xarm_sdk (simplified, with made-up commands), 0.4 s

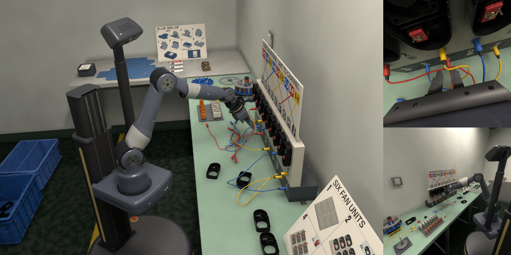R 417 522 93, 46 37 -81, 62 -79 -1, 23. Base. Camera 1049 -873 956, -51 70 -49, 83 56 -6
arm.set_servo_cartesian([416.5, 521.5, 93.2, -179.5, -36.4, 38.0])
arm.set_gripper_position(175)
base.move(0.0, 0.0, 0.0)

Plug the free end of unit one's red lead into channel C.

arm.set_servo_cartesian([347.1, 521.5, 156.0, -179.6, -37.2, 56.3])
base.move(0.1, 0.1, 0.0)
